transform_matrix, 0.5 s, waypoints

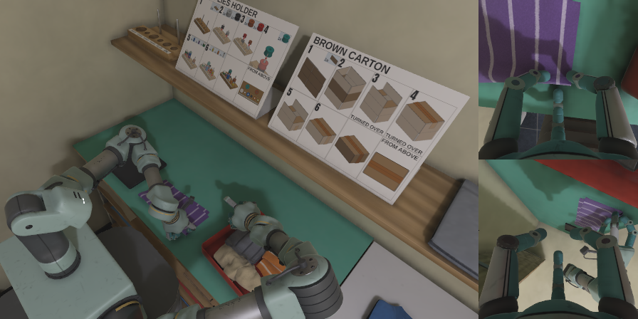R 516 -24 174, 28 78 -56, -94 33 0, 43, tips 0 -30 147, 26 15 147, -26 15 147. L 383 108 21, 28 8 -96, 57 -81 10, 31, tips 0 24 147, 20 -12 147, -20 -12 147. Base. Camera 47 -437 1043, 53 46 -71, 70 -71 6
right matrix: -0.185 -0.943 0.278 0.516 -0.528 0.334 0.781 -0.024 -0.829 -0.002 -0.559 0.174; gripper: 0.043; thumb: 0.000 -0.030 0.147; index: 0.026 0.015 0.147; middle: -0.026 0.015 0.147
left matrix: 0.770 0.573 0.282 0.383 0.576 -0.813 0.079 0.108 0.275 0.102 -0.956 0.021; gripper: 0.031; thumb: 0.000 0.024 0.147; index: 0.020 -0.012 0.147; middle: -0.020 -0.012 0.147
base: 0.000 0.000 0.000

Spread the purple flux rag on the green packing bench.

right matrix: -0.180 -0.943 0.281 0.516 -0.529 0.334 0.781 -0.025 -0.830 -0.008 -0.558 0.174; thumb: 0.000 -0.029 0.147
left matrix: 0.770 0.573 0.282 0.383 0.576 -0.813 0.078 0.108 0.274 0.102 -0.956 0.020; gripper: 0.011; thumb: 0.000 0.013 0.143; index: 0.009 -0.005 0.142; middle: -0.009 -0.005 0.141
base: 0.000 -0.001 0.000
